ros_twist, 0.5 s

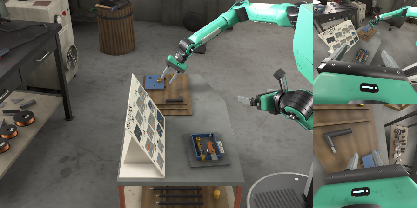R 660 -474 100, 55 14 -82, 82 -23 52, 44. L 497 283 449, 25 -89 -37, -97 -26 -4, 110. Base. Camera 996 1310 1152, -13 -82 -56, -99 16 -1

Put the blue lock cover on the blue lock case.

right_twist: {linear: {x: 0.040, y: -0.187, z: -0.021}, angular: {x: 0.21, y: 0.86, z: -0.09}}
right_gripper: {position: 0.044}
left_twist: {linear: {x: 0.001, y: 0.000, z: 0.000}, angular: {x: 0.00, y: 0.00, z: 0.00}}
left_gripper: {position: 0.110}
cmd_vel: {linear: {x: 0.000, y: 0.000}, angular: {z: 0.000}}
